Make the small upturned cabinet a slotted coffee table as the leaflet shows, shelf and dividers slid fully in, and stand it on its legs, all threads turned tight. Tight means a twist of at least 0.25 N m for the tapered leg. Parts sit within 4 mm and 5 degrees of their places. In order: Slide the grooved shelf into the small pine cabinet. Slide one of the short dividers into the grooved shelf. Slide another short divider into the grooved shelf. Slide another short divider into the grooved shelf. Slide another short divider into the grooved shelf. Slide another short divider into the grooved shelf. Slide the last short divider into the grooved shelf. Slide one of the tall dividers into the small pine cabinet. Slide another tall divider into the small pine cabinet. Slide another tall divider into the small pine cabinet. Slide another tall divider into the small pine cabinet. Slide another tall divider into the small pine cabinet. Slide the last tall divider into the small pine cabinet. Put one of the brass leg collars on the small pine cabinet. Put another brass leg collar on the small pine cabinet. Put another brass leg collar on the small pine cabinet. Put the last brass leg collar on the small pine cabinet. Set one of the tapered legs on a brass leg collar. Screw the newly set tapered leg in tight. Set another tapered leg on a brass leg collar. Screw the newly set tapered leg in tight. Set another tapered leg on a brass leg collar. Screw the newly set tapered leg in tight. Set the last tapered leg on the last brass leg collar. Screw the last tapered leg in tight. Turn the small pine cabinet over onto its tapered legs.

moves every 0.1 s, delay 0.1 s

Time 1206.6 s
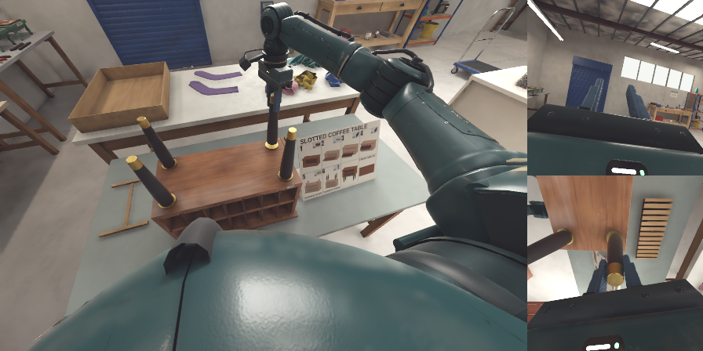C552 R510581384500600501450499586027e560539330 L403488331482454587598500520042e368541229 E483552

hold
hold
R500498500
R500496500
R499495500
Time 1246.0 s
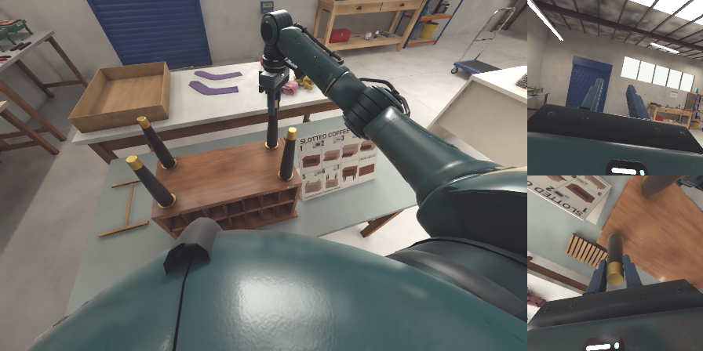C552 R510584384501600500452500412027e555550328 L403488331482454587598500520042e368541229 E483552

R499500499500477500511
R498500499500454500500
R499500499500446501500
R500500500499446501500
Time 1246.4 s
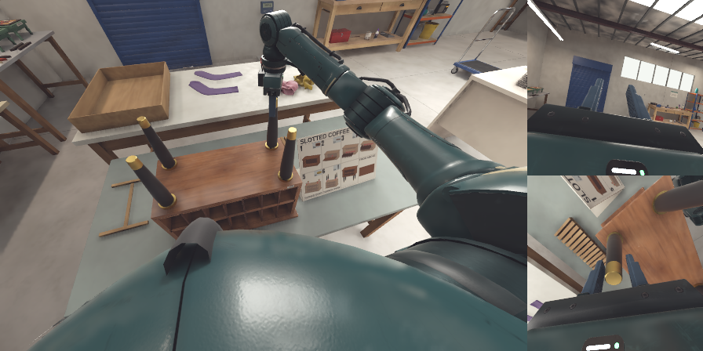C552 R510584383500600500504500400038e556550329 L403488331482454587598500520042e369541229 E483552

R501499501499446500500
R500499500499446500500e503492501
R500500500500445500500
R500500500499445500500
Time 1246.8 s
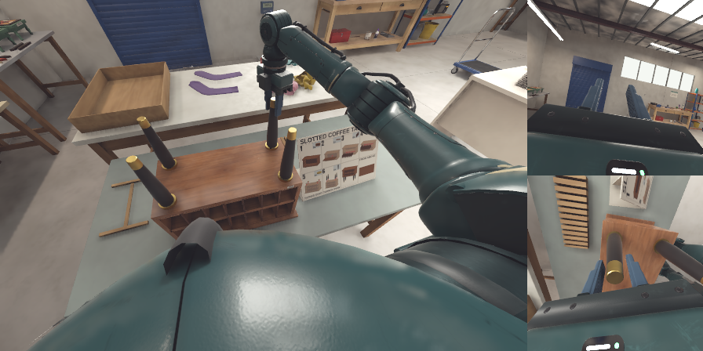C552 R510584383501600500575500434038e557547329 L403488331482454587598500520042e369541229 E483552

R500500500499446500500
R500500500499446501500
R500500500499446501500
R500500500499446500500e502493501
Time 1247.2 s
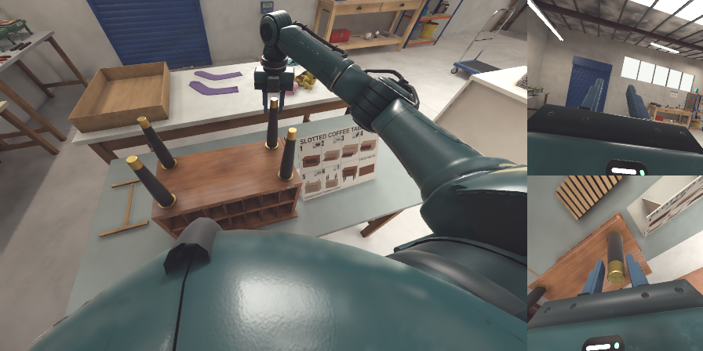C552 R510584383500600500600500510038e558546329 L403488331482454587598500520042e368541229 E483552

R500500500500446500500
R500500501500445500500
R500500500499446500500
R500500500499446500500
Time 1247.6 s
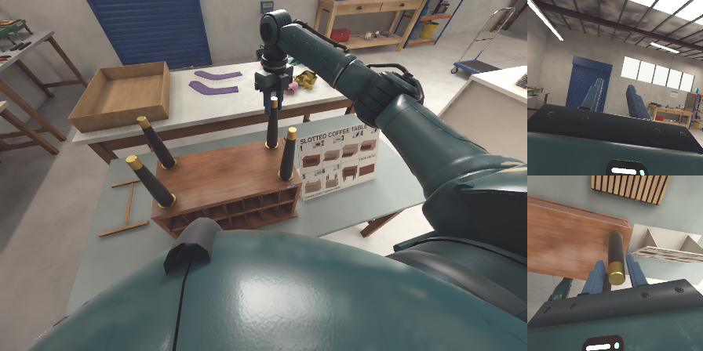C552 R510584383501600500561500579038e559544329 L403488331482454587598500520042e368541229 E483552

R500500500499445500500
R500500500499445500500
R500500500499446501500e503494500
R500500500499446501500
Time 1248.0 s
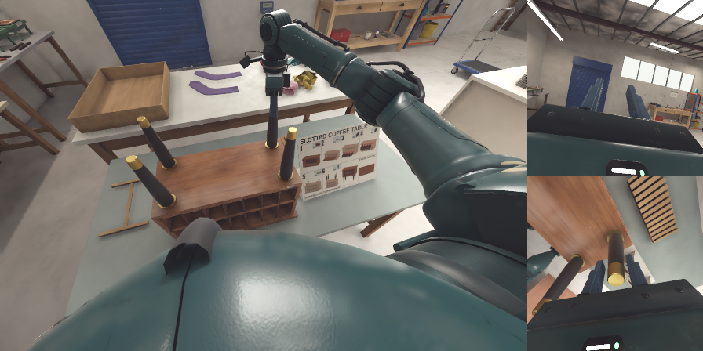C552 R510584383500600500484501599038e559543329 L403488331482454587598500520042e369541229 E483552

R500500500500446500500
R500500500500446500500
R500500500499445500500
R501500500499445500500
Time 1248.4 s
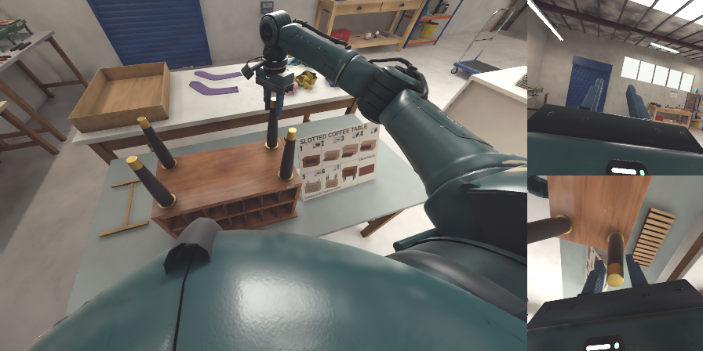C552 R510584383501600500417501556038e559542329 L403488331482454587598500520042e368541229 E483552

R500500500499445501500
R500500500499446501500e501495501
R500500500500446500500
R500499500500450500500
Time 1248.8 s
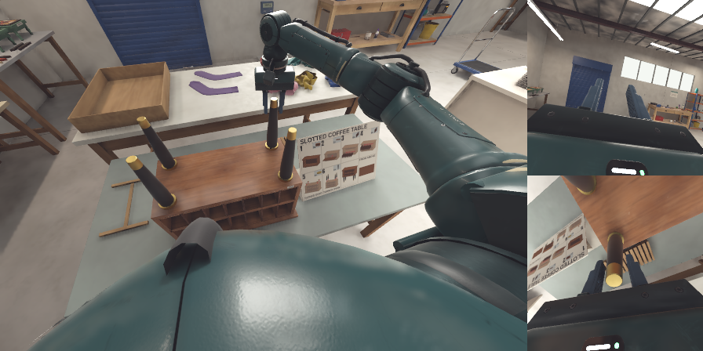C552 R510584383501600500403501478038e560540330 L403488331482454587598500520042e368541229 E483552

R500500500500469500500
R500500500500488500500
hold
hold
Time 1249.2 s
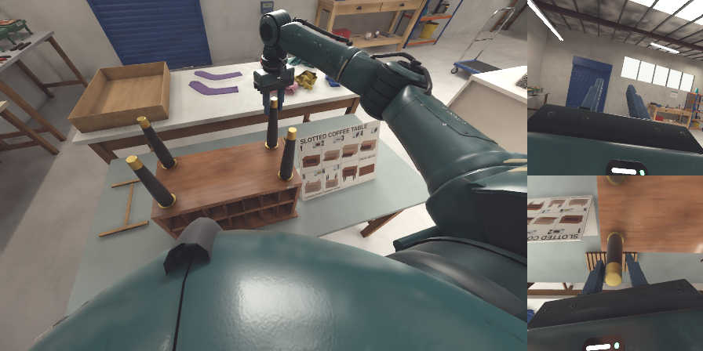C552 R510584383501600500413501451038e560540330 L403488331482454587598500520042e368541229 E483552

R500500500500501500462
hold
hold
hold
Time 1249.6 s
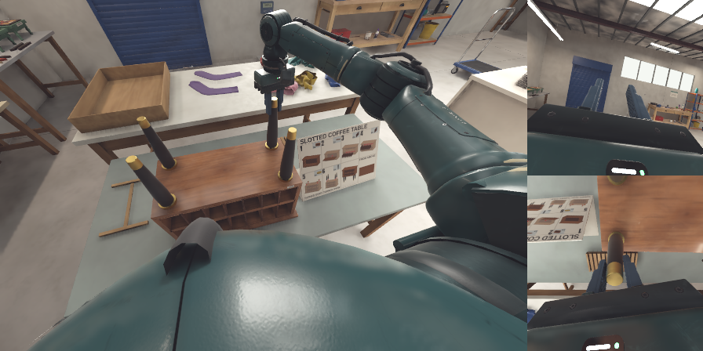C552 R510584384501600500412501452027e560540329 L403488331482454587598500520042e368541229 E483552

R499500499499503500500
R499500499500522500500
R499500499500543501500
R499500499501553500500e500501500
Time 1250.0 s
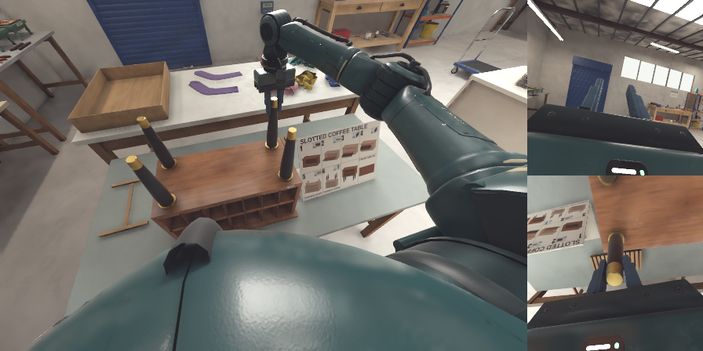C552 R510584383501600500402501482027e560541329 L403488331482454587598500520042e368541229 E483552

R499500499501554500500
R499500499501554500500
R499500499500555500500
R499500499500555500500
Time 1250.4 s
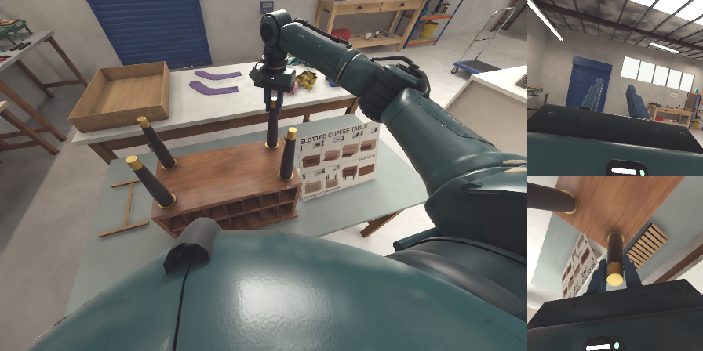C552 R510584384501600500420500560027e560542329 L403488331482454587598500520042e368541229 E483552

R499500499501555500500e500501500
R499500499501555500500
R500500499501554500500
R500500499501554500500
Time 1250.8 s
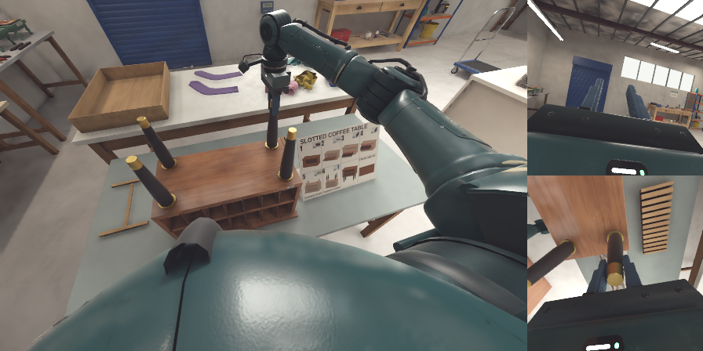C552 R510584384501600500489500599027e559543329 L403488331482454587598500520042e369541229 E483552

R500500499501554500500
R499500499501554500500e499502500
R499500499501555500500
R499500498501555500500
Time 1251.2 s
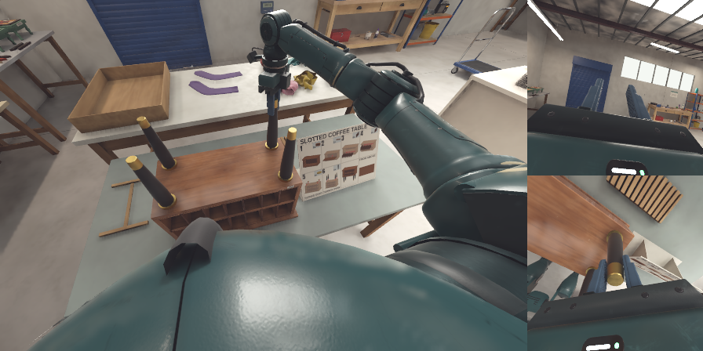C552 R510584384500600499565500576027e558544329 L403488331482454587598500520042e368541229 E483552

R499500498501555499500
R499500498501554499500e500501500
R499500498501554499500
R499500498501554499500
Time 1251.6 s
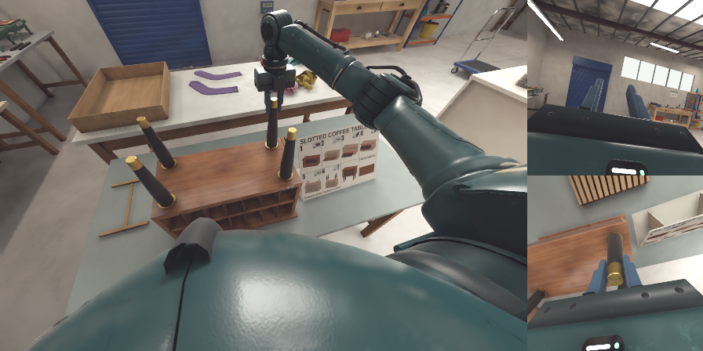C552 R510584384500600500600500504027e558545329 L403488331482454587598500520042e368541229 E483552

R499500498500554499500
R499500498500554499500
R499500498500554499500
R498500498500554499500
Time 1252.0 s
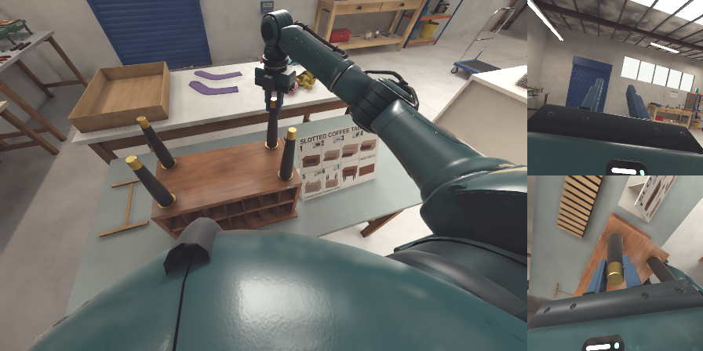C552 R510584384500600500572500431027e557548329 L403488331482454587598500520042e368541229 E483552

R498500498500555499500e496502500
R499501499501556500500
R500500500500484500500
hold
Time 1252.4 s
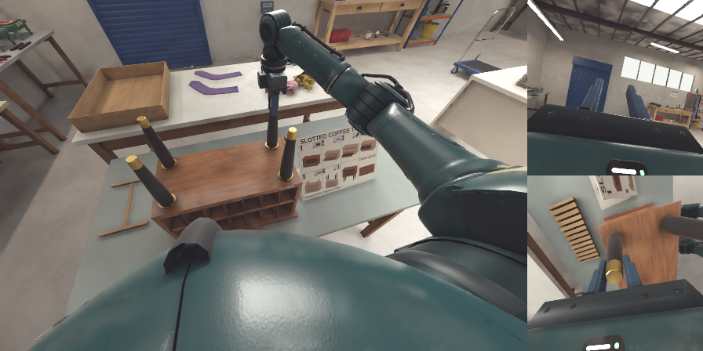C552 R510584384501600500533500405028e557548329 L403488331482454587598500520042e369541229 E483552

hold
hold
hold
R501500500500502500500
R501500500500506500500
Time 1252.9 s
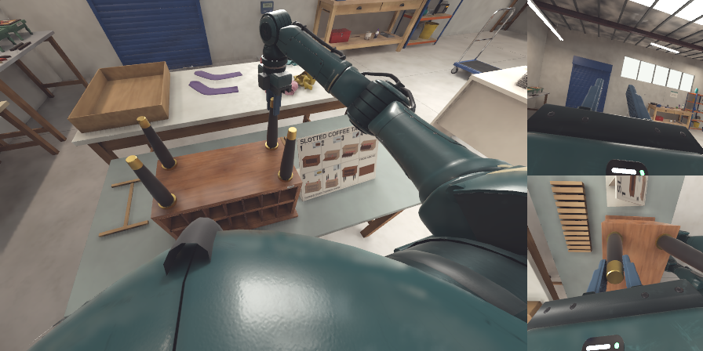C552 R510584384501600500551500414027e557548329 L403488331482454587598500520042e369541229 E483552

R500500500500510500500
R500500500500511500500
R500500500500511500500
R500501500500511500500
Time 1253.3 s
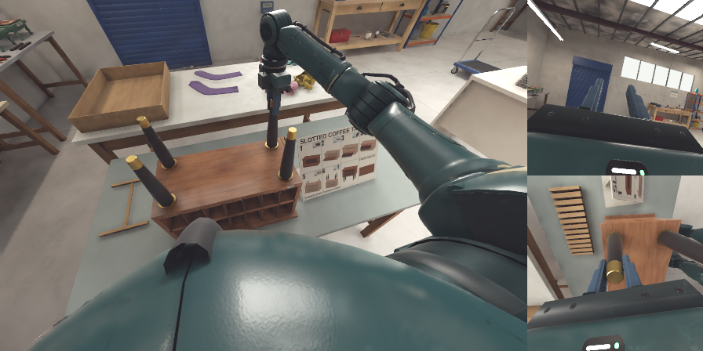C552 R510584384501600500540500408027e557548329 L403488331482454587598500520042e369541229 E483552

R500501500500511500500
R501501500500512500500
R501501500500513500500
R501501500500512500500
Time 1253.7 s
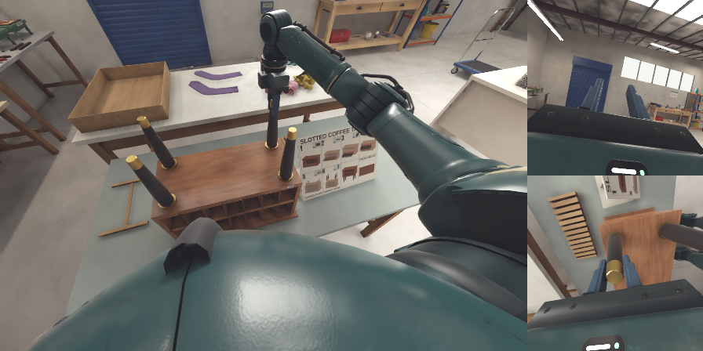C552 R510584384500600500527500404027e556549329 L403488331482454587598500520042e369541229 E483552

hold
R501501500500504499500
hold
hold
